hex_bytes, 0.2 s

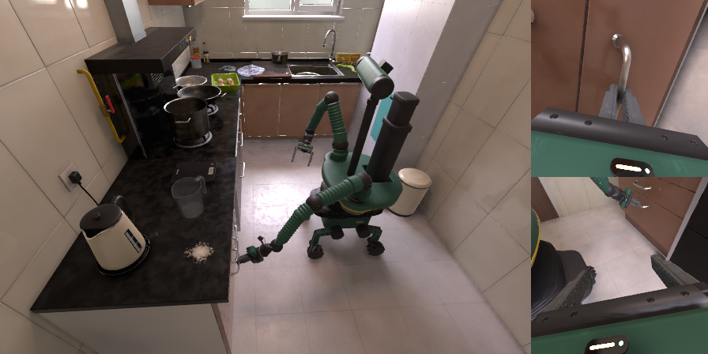R 268 1030 1400, -30 54 -79, -95 -13 27, 110. L -148 1266 743, -84 53 -5, 53 85 3, 11. Base. Camera 1607, 1 64 77, 100 -1 0

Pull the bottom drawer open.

8008008008008008000007F98377AB800800800FFF800800800
